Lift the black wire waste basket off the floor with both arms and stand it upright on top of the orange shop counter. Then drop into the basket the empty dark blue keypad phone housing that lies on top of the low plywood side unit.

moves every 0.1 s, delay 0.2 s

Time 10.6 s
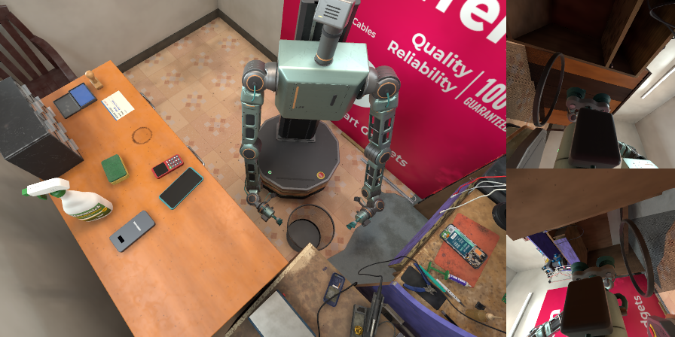C566 R531858329573495432506600499040e496797406 L623858324420495440506400500040e646795397

R500520500e500520500 L500520500e500520500
R500518500e498520500 L500518500e502520501
R500515500e494519499 L500515500e505520503
R500511500e493515499 L500511500e506516503
R500506500e496508499 L500506500e503509501
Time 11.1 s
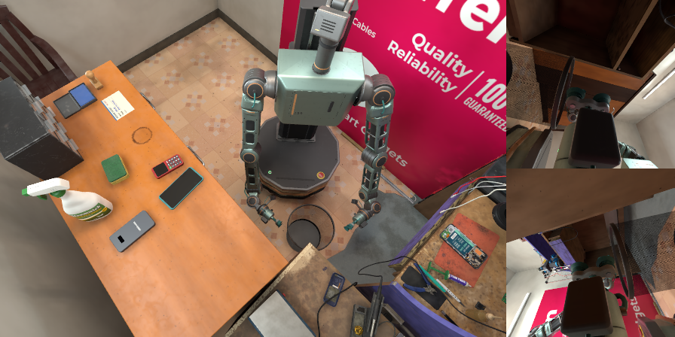C566 R531869328573495432506600499040e496808406 L623869324420495440506400500040e646806397

Re500502500 Le500502500
hold
R500500501
L500500500
hold
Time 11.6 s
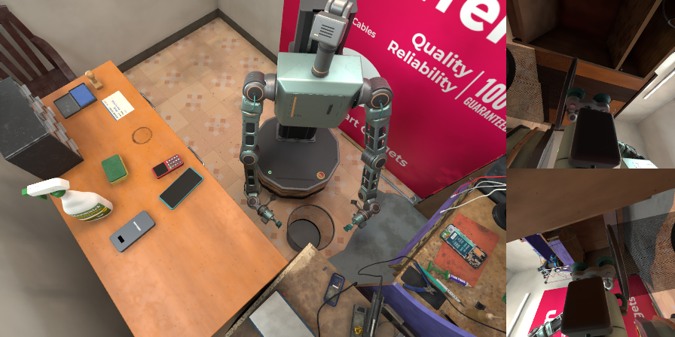C566 R531871328573495432506600499040e495812406 L623871324420495440506400500040e648810398

R500502500 L500501500
R500506500e500507500 L500506500e499507500
R500513500e499515499 L500514500e500515500
R499521500e500521500 L500521500e499521499
R500526500e505522501 L500526500e496522497
R500527500e507522501 L499527500e494521496
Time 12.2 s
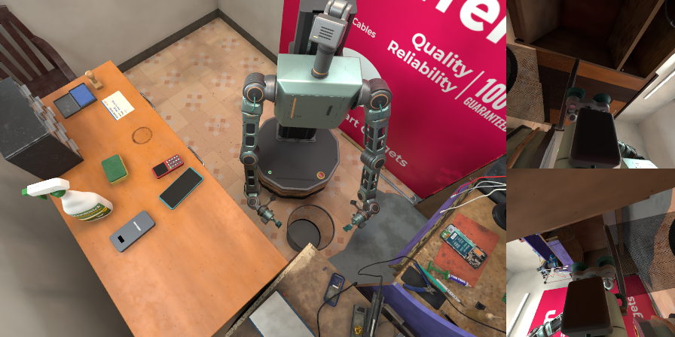C566 R531874328573495432506600499040e495815406 L623874324420495440506400500040e647813398

R500524499e504521500 L500523500e497520498
R500521500501500500500e501520499 L501520500e500520500
R500519500e499520500 L500520500e501520500
R500520500e500520500 L500520500e500520500
R500520500e500520500 L500520500e500520500
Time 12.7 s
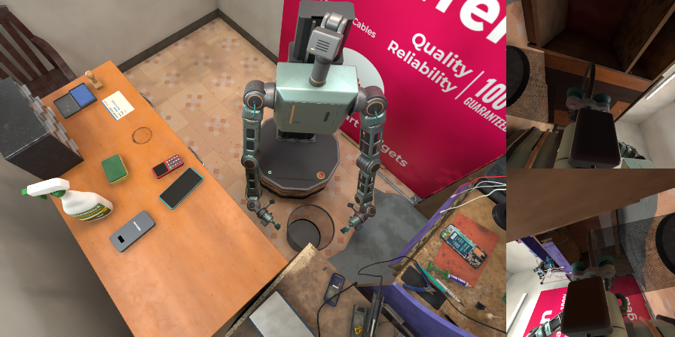C566 R531887329573495432506600500040e497827406 L623887324420495440507400500040e646824397

R500520500e500520500 L500520500e501520500
R500519499e499520500 L500519500e501520500
R500515500e495520499 L500515500e505520502
R500508500e493514499 L500508500e507515503
Re495506499
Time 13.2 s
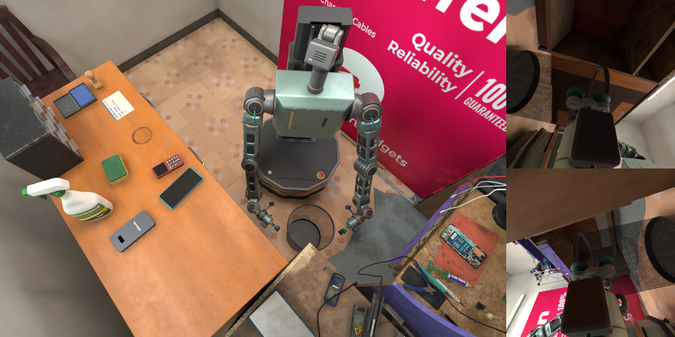C566 R531898329573495432506600500040e496837406 L623898324420495440507400500040e646835397

L500500500
hold
hold
R501500500 L499500500
R507501500 L493500500
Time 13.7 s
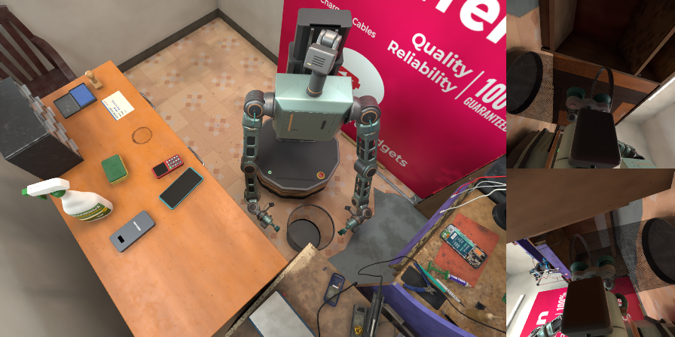C566 R531900328573495432506600500040e494841406 L623900324420495440506400500040e648839398

R515501499 L485501501
R521502499 L479502501
R524502498 L476503501
R522502497 L478502499
R518501496 L482501498e488501497
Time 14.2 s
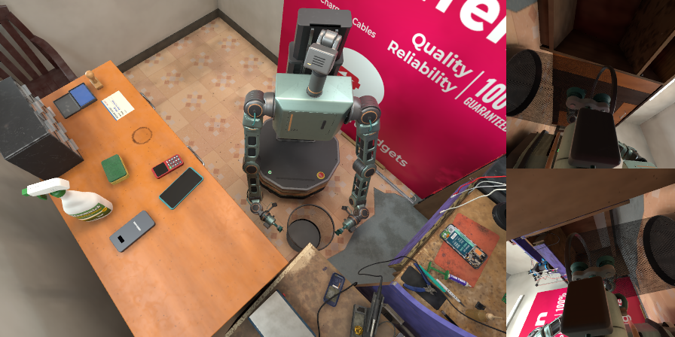C566 R537900328573495432506600500040e498841405 L617900324420495440506400500040e646840399

R513501495 L486500497
R512500494 L488500496
R512500494 L489501495
R514500495 L488500495
L488499497
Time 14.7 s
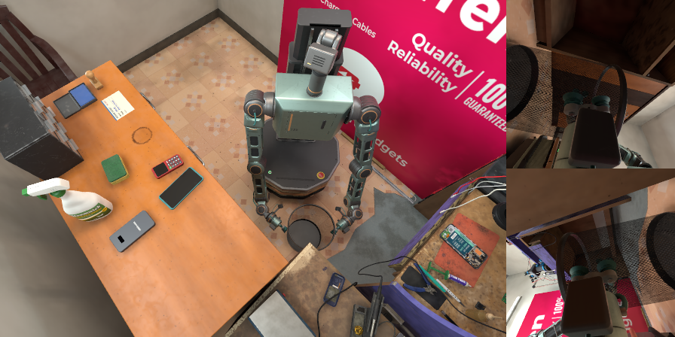C566 R544901326573496432506600500040e504840404 L609901322421495439506400500040e641840397

R512499500
R512499500
hold
hold
R510499500 L491500499
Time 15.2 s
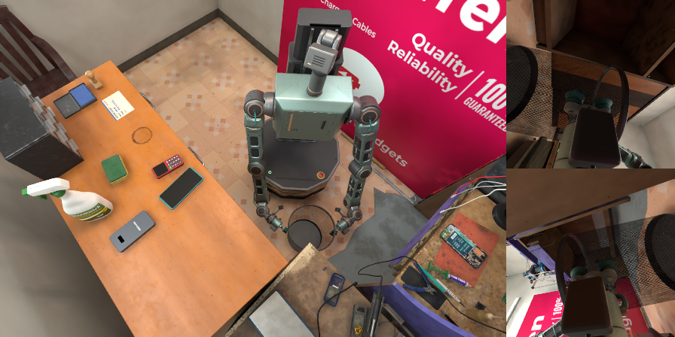C566 R545901324574497432505600501040e504840403 L609901321420496440506400500040e640840397

R508497499499501499500 L493499499500500500500
R508490499e488500499 L493492498
R509480500e465495493 L493482498500500500500e509497497
R510470505499504498500e447485483 L495473497500502500500e509493491
R511467509500506498500 L496468496500505501500e496495488
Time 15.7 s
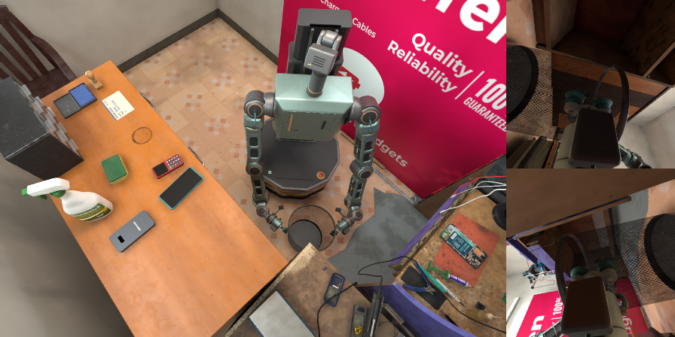C566 R545899324574497432505600500040e501840403 L609899321420496440505400499040e642840397

R511473510501507499500 L496470494499507502500e495495487
R510480508501507499500 L496477494499507502500e504493488
R510488505501505499500 L496489496499504501500e505494492
Le500498497
hold
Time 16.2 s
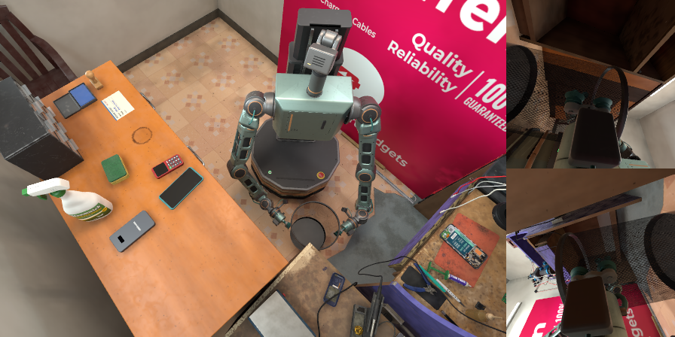C566 R548886327567496426505600499040e478832395 L611885318415496448506400499040e646836391

hold
hold
R506496499 L494499501e495500500
R506493499e504496499 L494495501e495497500
R505489498e505492499 L494492500e495492500
R506486498e505488499 L494489500e495489500
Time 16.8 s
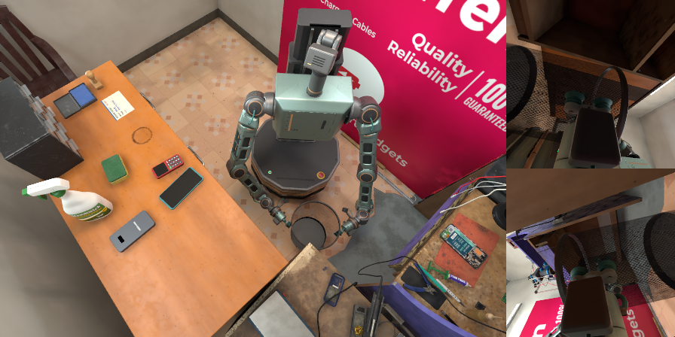C566 R548885328566496425505600499040e477832395 L611885318415495448506400499040e647835390

R506483498e505485499 L494485500e495486500
R506479499e504482499 L494482500e495483500
R506476498e503479499 L494479500e492482501
R506473498e501478498 L494476501e489483502
R505472498e499477497 L493475501e489483502
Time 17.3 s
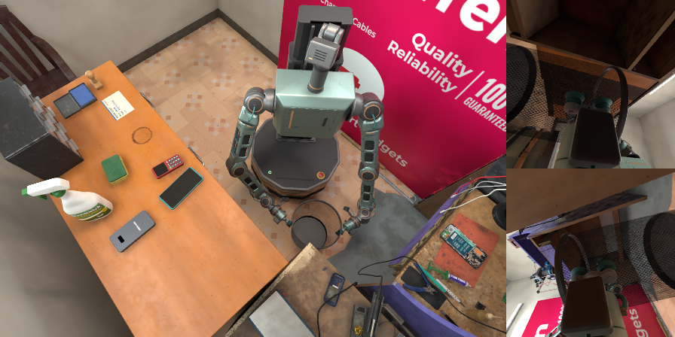C566 R548878328566496425506600499040e478824395 L611877318415495448506400499040e647828390

R505473499e501478497 L493476500e492482501
R506477499e504479499 L494479500e494481501
R506478499e505481500 L494480500e494481501
R506477499e504480499 L494479501e495481500
R506476498e504479499 L494478501e495480501
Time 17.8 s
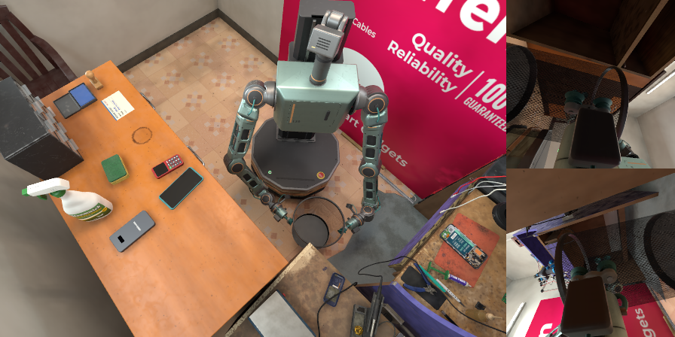C566 R548865328566496425505600499040e476812394 L611864318415495448506400499040e645817390

R506476498e504479499 L494479500e495480501
R506478499e504481500 L494481500e495481501
R506477499e504480499 L494480500e495481500
R506477499e505480499 L494480500e494481501
R506476498e504480499 L494479500e495480501
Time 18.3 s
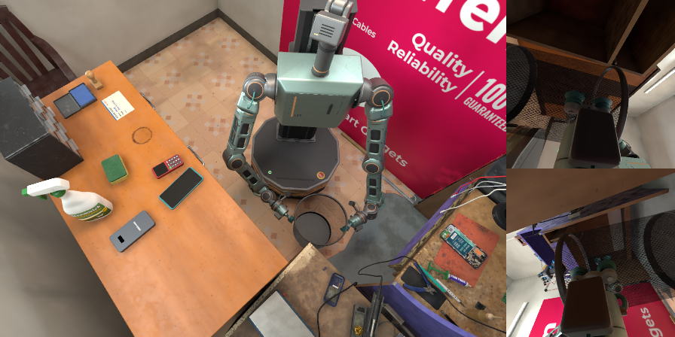C566 R548853328566496425505600499040e476800394 L610853318415495448506400499040e645805390

R506477499e504480500 L494480501e495481501
R506476499e504480499 L494479500e495480500
R506477499e504480499 L494479500e494481501
R506476498e504479499 L494478500e495480500
R506477499e505480500 L494480501e494480501
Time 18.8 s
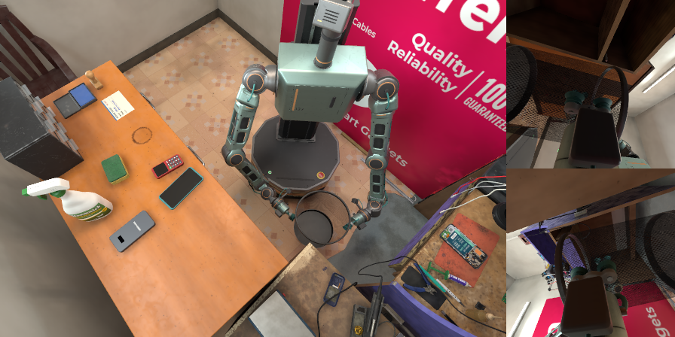C566 R548842328566496425505600499040e476789394 L611841318415495448506400499040e645794390

R506476499e504479499 L494479501e495480501
R506476499e503479499 L494478500e495480501
R506477498e505480499 L494479500e494480501
R506477499e504480499 L494480500e494481501
R506476499e503480499 L494479500e495481500
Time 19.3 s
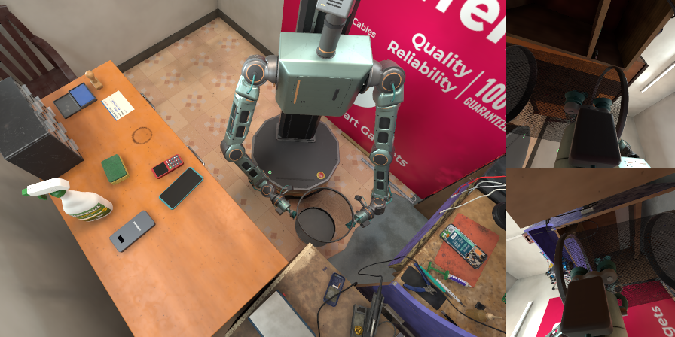C566 R548830328566496425505600499040e476777394 L611829318415495448506400499040e645782390

R506476499e504479499 L494479500e495480500
R506477499e504480499 L494479501e495480501
R506477499e505480500 L494480501e494481501
R506476499e504480499 L494479500e494481501
R506476499e504479499 L494479500e495480500
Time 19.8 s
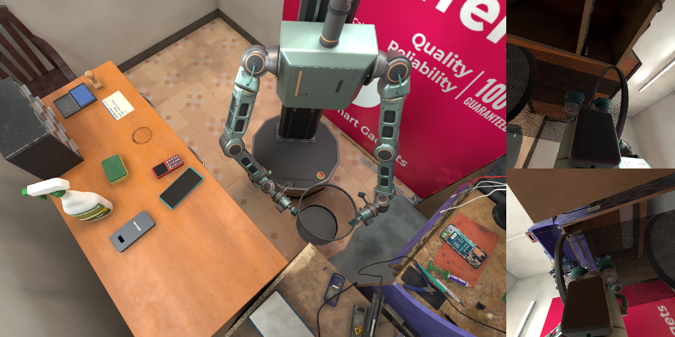C566 R548818328566496425505600499040e476765394 L611818318415495448506400499040e645770390

R506477498e504480499 L494479500e495480501
R506477498e504480499 L494479500e494481501
R506477499e504480499 L494480500e494481501
R506477499e504480499 L494480501e495481501
R506478499e505480500 L494480501e494481501
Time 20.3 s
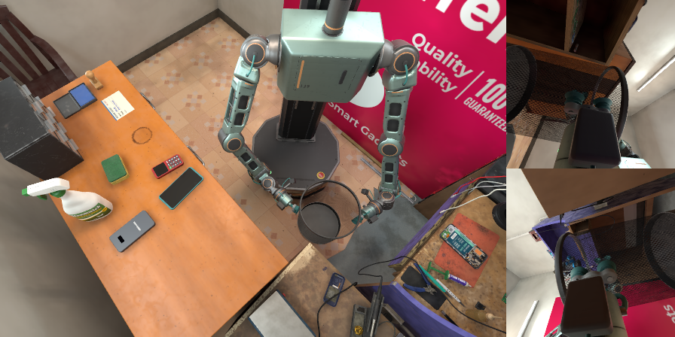C566 R548807328566496425505600499040e476753394 L611806318415495448506400499040e645758390

R506479499e506481501 L494482500e497480500
R506482499e509483502 L494485500e502478499
R506486498e508487502 L494489500e502482499
R506489498e506492500 L494493501e498490500
R506493499e504496499 L494497501e495497500
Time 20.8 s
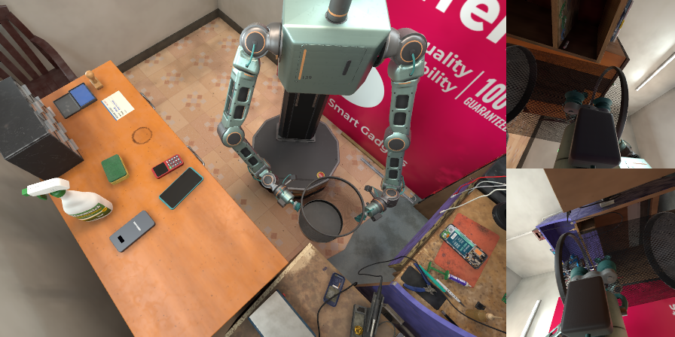C566 R548796328566496425506600499040e477743395 L611795318415495448506400499040e646746390

hold
hold
R504492499 L488494498499501501500e511490487
R501488499 L487490499500500500500e524478474
R501486498 L489491501e523472472
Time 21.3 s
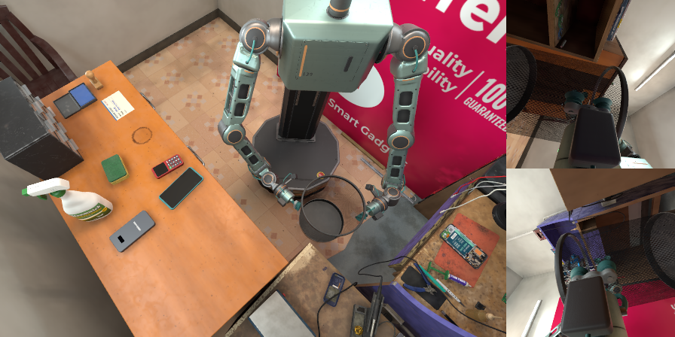C566 R548794328566496425506600499040e478740395 L611793318415495448506400499040e647743390

R498479498 L487485501e524464467
R492469498 L482474501e528455464
R487460498 L478463501e530450468
R483454498 L473455501501500500500e530451476
R480450498 L471450501e528455483
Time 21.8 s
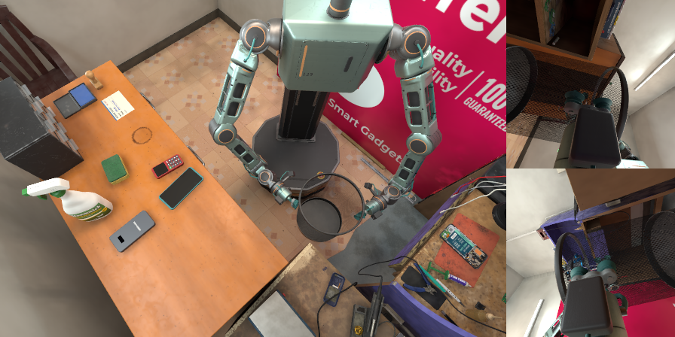C566 R544785328566496425505600499040e468734392 L606785318415495448506400499040e661727375

R480449499 L470448501e520459485
R480449499 L470448501e512461485
R479449498 L470449500
R479449498 L470449500
R480449498 L470449501
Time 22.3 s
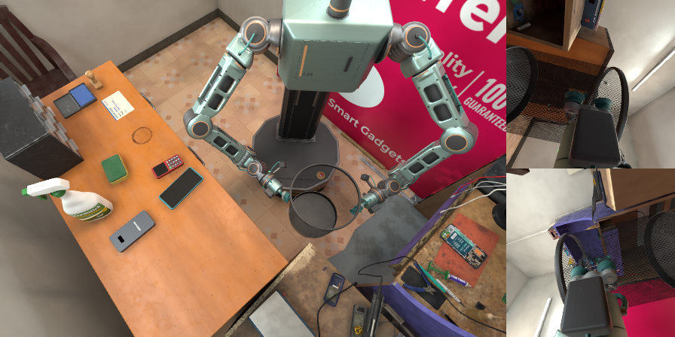C566 R532760327566496425506600500040e447715389 L594760318415496447506400499040e674704366

R480449498 L471449501
R480449498500500500500e473464516 L471449501
R480449498 L471448500
R480449499 L470448500
R480449499499501500500 L470448501
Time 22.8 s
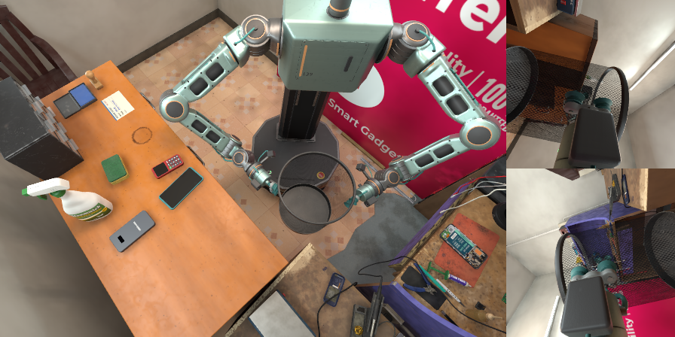C566 R519734327566496425506600500040e431694395 L581735317415496448506400499040e676686360

R480449499 L471449501
R480450499 L471449501
R480450498 L471448501499500500500e491469493
R480449498 L471448501e490468494
R480449499499500500500 L471449501e486466494
